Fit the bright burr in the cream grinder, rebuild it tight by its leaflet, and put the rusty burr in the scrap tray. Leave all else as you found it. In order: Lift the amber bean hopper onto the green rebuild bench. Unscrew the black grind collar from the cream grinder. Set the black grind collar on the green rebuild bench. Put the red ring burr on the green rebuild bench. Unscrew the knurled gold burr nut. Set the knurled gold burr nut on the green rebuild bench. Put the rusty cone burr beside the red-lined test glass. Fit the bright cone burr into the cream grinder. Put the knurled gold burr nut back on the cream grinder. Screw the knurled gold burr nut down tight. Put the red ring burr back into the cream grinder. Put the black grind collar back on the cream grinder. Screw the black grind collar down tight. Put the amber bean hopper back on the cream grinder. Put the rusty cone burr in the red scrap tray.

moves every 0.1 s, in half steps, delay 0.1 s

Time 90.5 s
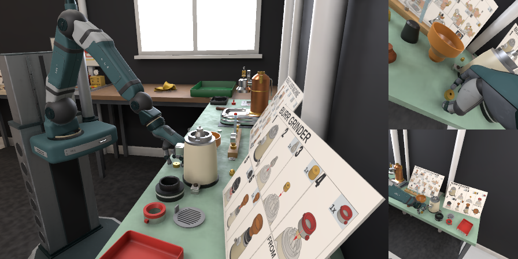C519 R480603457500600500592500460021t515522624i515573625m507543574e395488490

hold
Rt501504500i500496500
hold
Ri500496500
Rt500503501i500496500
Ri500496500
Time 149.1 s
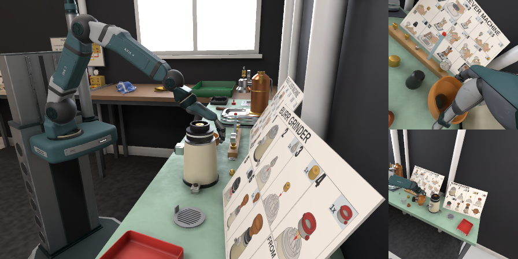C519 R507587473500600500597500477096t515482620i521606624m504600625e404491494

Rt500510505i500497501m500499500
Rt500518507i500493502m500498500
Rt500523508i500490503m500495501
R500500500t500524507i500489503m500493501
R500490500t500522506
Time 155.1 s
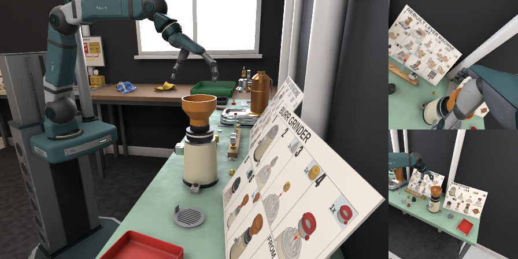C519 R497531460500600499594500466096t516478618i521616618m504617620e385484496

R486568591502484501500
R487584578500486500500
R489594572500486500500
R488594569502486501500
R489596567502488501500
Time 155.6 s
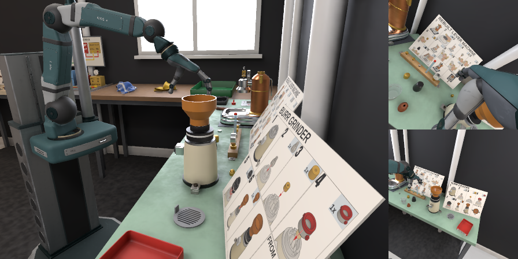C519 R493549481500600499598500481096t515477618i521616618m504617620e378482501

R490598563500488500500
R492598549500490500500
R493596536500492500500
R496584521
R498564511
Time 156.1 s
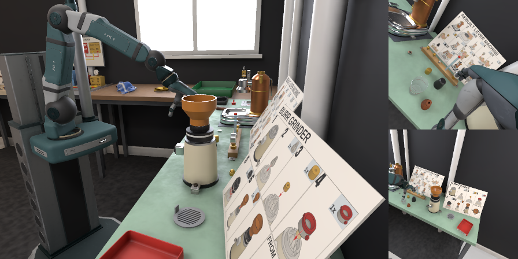C519 R490574494500600499600500490096t515477618i521616618m504617620e382483502

R501536503
hold
R500502500
hold
hold
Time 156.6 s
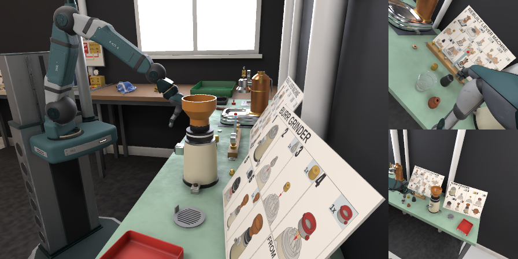C519 R490583496500600500600500491096t515477618i521616618m504617620e386484502

R499506502t500509505i500488506m500487505
R498514503t500512506i500488507m500487506
R498520503i500488506m500488505
R498520503500500500500t500514504i500489503m500490502
R498518503t500511502i500490501m500488500
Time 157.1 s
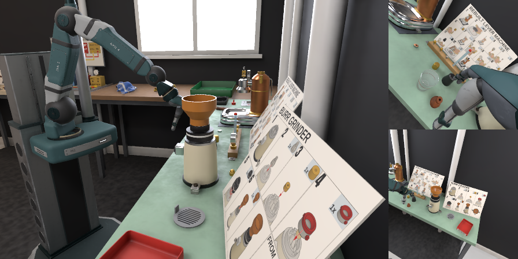C519 R490586496500600500600500491096t515488623i521604625m504604625e387484502

R498520503i500488500m500489500
R499532502i500490500m500488500
R500546500t500510500i500489500m500488500
R500552500t500510500i500489500m500488500
R500546500t500510500i500489500m500488500
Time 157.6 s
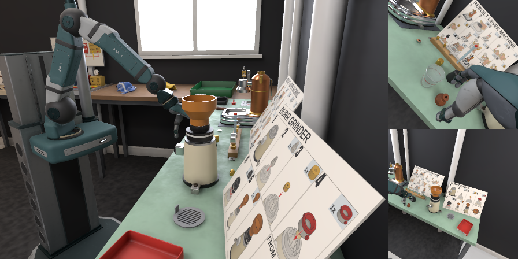C519 R490594497500600500600500491068t515502625i521586626m504585625e392486501

R499526502t500509500i500489500m500488500
R499510502t500509500i500493500m500495500
R500500500t500509500i500494500m500495500
Rt500510500i500496500
Rt500500499
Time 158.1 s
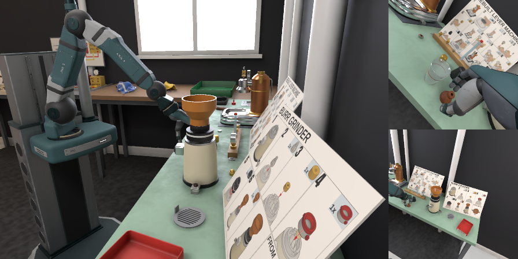C519 R490599497500600500600500491042t515516625i521573626m504573626e396487501

Rt500506499i500494499m500496499
Rt500505500i500494500m500495500
Rt500505500i500494500m500495500
Rt500504500i500496500m500496500
Rt500505500i500494500m500495500
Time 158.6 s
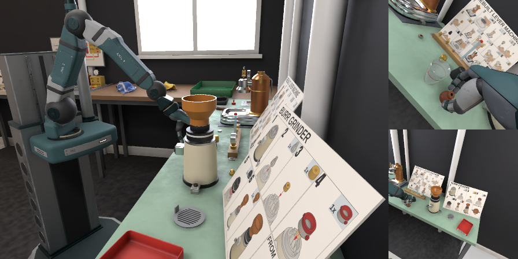C519 R490599497500600500600500491028t515523624i521565626m504567625e396487501

Ri500495500m500495500
Rt500505500i500495500m500495500
Rt500505500i500499500m500495500
Rt499505500m500495500
Rt499505500m499500500
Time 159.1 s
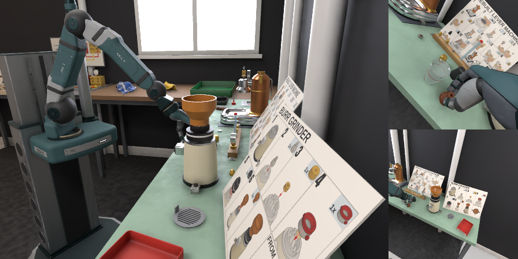C519 R490599497500600500600500491015t516530625i521560626m504560626e396487501

Rt500503499i500497499m500499499
Rt501508497i500493498m500497498
Rt501510496i500491497m500495498
R500498500t500508497i500494498
R500494500t500508498
R500490500i499498500m501495498
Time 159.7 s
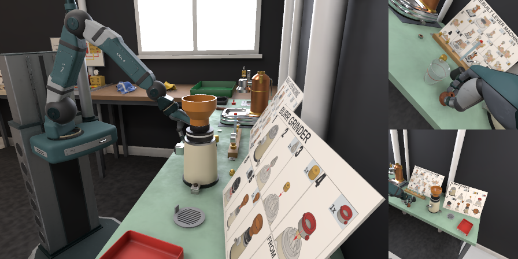C519 R490599497500600500600500491010t516533623i522556624m504560625e396487501

R500484500t500506499
R500466500
R500440500i500497499m500494498
R499412497t500507498m500493498
R497394491500502500500t500509497i500496498m500493497
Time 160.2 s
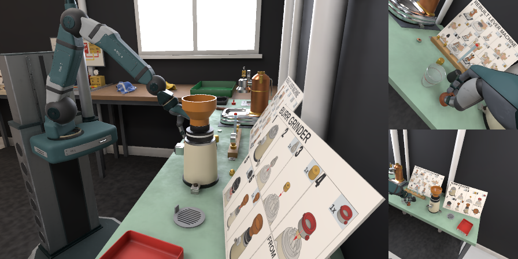C519 R490592497500600500600500491009t516534624i521555625m504560626e391485501

R492398468500508500500t500510497m501493497
R482422436500514500500t500511497i499496499m501493497
R472456408500520500500
R462482394500526500500m501492496
R454500388499528502500t499511497i500495498m501491496
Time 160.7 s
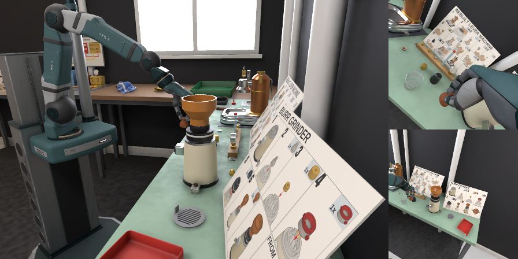C519 R486571485500600500598500482008t516534624i521554625m504560626e378482501

R449506385499528502500
R451508382499528502500
R454508381500528500500
R460510378500528500500
R470510375497528501500
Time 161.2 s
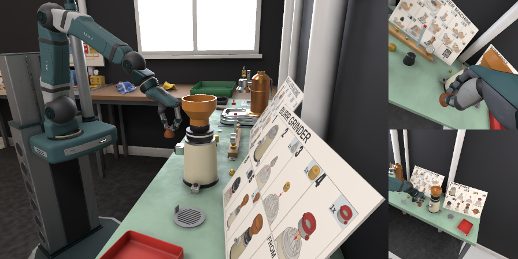C519 R475571458500600501591500458008t515534624i521553624m505559626e374481499

R481512373499526502500
R489512371499524502500i499497499
R493512371497522501500
R496512371498520499500
R497512374498520499500
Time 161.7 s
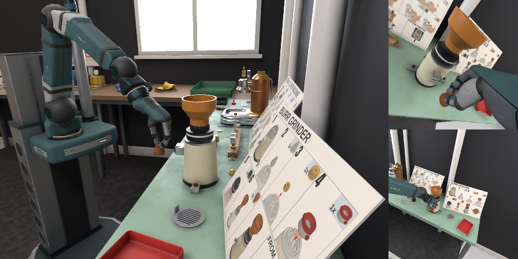C519 R471574428499600501580501440008t515534624i521553624m505560626e382484490

R497512374498518499500
R497512374498518499500
R497512374498516499500
R497514374498516499500
R496514375498514499500
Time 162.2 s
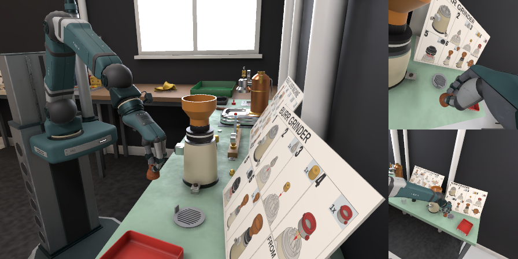C519 R471576397500600501569501427008t515534624i521553624m505560626e392491474

R496514375498514499500
R497512376498512499500
R499512377498512499500
R499514377498512499500
R499530389498510499500
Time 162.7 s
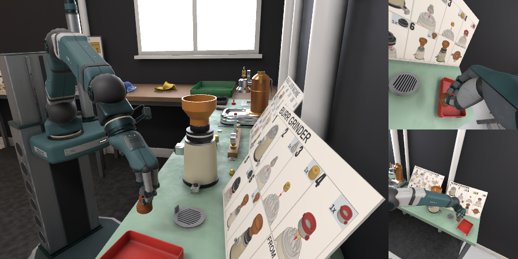C519 R471579366500600501560501420008t515534624i521553624m505559626e399506455

R499560413498506499500
R501574448
R499570476498502499500i500497499m500490495
R500554493
R498542499
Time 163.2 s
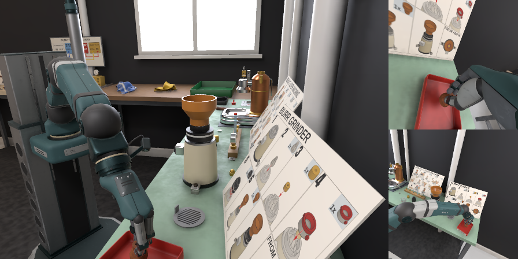C519 R471592348500600501555501417008t515534624i521553624m505559626e404524442

R500528500
hold
hold
R500506500
hold
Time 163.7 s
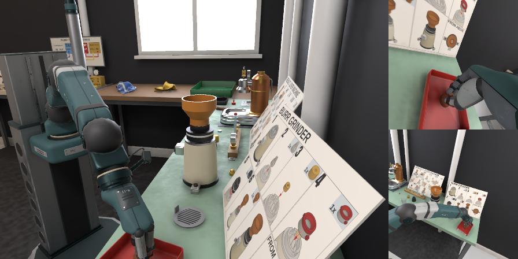C519 R471597347500600500555500416008t515533624i521553624m504559625e404525441

Rt500506498i500499500m500495498
Rt500501500i500501500m500499500
Rt500498500i500502500m500502500
Rt500496500i500505500m500505500
Rt500490500i500515501m500511500
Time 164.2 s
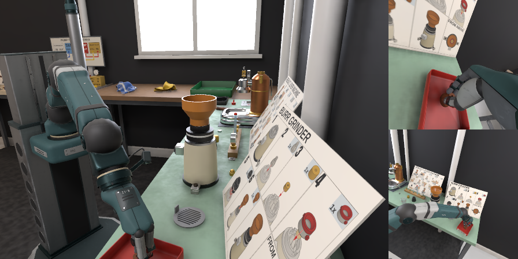C519 R471598347500600500555500416010t515532625i521554624m504560626e404525441

Rt500481499i500524500m500518499
Rt500486500i500519501m500514500
Rt500493500i500510500m500507500
hold
Rt500502500
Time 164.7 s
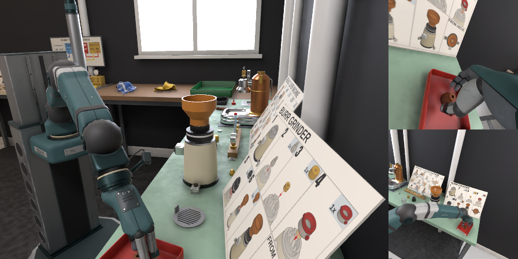C519 R471598347500600500555500416047t515515624i521577625m504577625e405526441

R500486500
R500462500
R499438502
R497424505
R490416515
R479414532
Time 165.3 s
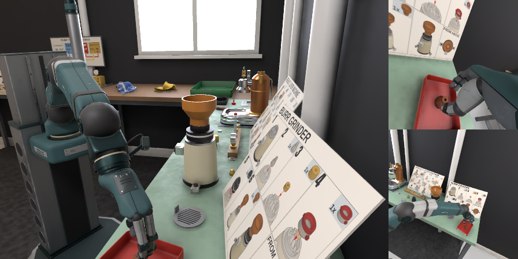C519 R471587348500600500555500416045t515517624i521577625m504577625e403522443

R469414544
R464416551
R467424547
R474438540
R482458527
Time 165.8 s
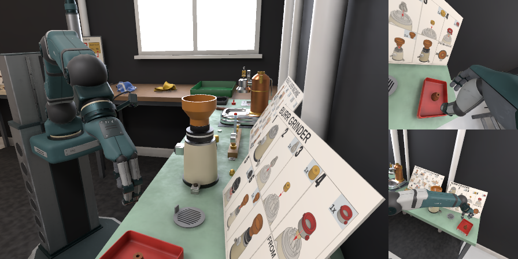C519 R464566358500600500555499416045t515517624i521577625m504577625e396505454

R491480513
hold
hold
hold
hold
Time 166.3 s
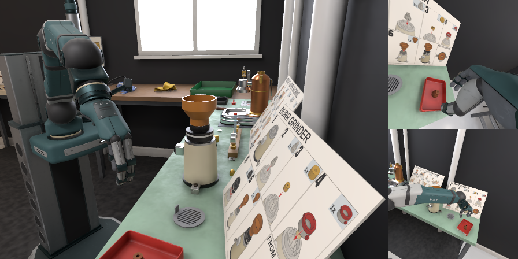C519 R461560362500600500555500416045t515517624i521577625m504577625e394501458

hold
hold
hold
hold
hold
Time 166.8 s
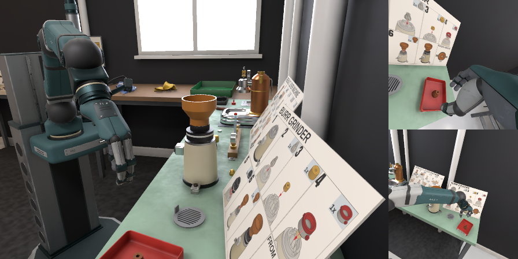C519 R461560362500600500555500416045t515517624i521577625m504577625e394501458

done
